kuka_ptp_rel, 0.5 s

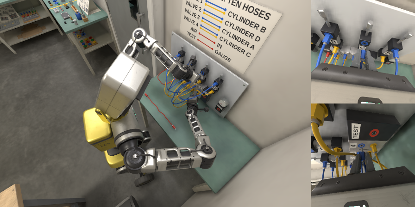R joints 82 20 -112 90 -31 -25 14, 553 94 142, 62 75 -23, 8 -35 -93, 14. L joints 124 27 -115 108 63 -76 -81, 551 123 304, 76 19 -62, 24 -97 0, 15. Torso joints 404. Base. Camera 110 -379 986, 16 51 -84, 93 -37 -5

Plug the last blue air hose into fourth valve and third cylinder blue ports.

R: PTP_REL {A1 -1.18, A2 -1.76, A3 1.91, A4 -5.22, A5 -1.41, A6 3.52, A7 1.04}
R: GRIP(0.4)
L: PTP_REL {A1 -1.25, A2 -0.21, A3 -0.24, A4 -3.82, A5 -0.33, A6 1.92, A7 -2.68}
L: GRIP(0.0)
SET_base({forward -0.4, left -0.1, turn_left -0.01})
